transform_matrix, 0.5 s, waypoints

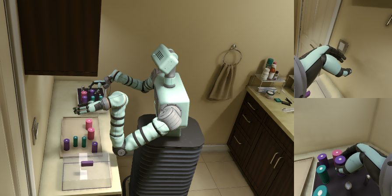R 497 -274 963, 41 63 -66, 86 -51 5, 26, tips 12 20 104, 17 58 105, 3 59 105. L 541 266 1212, 89 -30 -33, -35 -93 -11, 31, tips 13 -17 104, 18 -61 105, 4 -61 105. Base. Camera 432 1388 2013, -16 -83 -53, -99 10 14
right matrix: 0.298 0.861 0.413 0.497 0.588 -0.506 0.631 -0.274 0.752 0.055 -0.657 0.963; gripper: 0.026; thumb: 0.012 0.020 0.104; index: 0.017 0.058 0.105; middle: 0.003 0.059 0.105
left matrix: 0.278 -0.355 0.893 0.541 -0.212 -0.929 -0.303 0.266 0.937 -0.105 -0.333 1.212; gripper: 0.031; thumb: 0.013 -0.017 0.104; index: 0.018 -0.061 0.105; middle: 0.004 -0.061 0.105
base: 0.000 0.000 0.000

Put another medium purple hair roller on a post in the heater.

right matrix: 0.305 0.858 0.415 0.497 0.586 -0.512 0.628 -0.274 0.751 0.052 -0.658 0.949; gripper: 0.011; thumb: 0.014 0.030 0.102; index: 0.017 0.051 0.103; middle: 0.003 0.056 0.104
left matrix: 0.278 -0.355 0.893 0.541 -0.212 -0.929 -0.303 0.267 0.937 -0.105 -0.333 1.212; middle: 0.003 -0.062 0.105
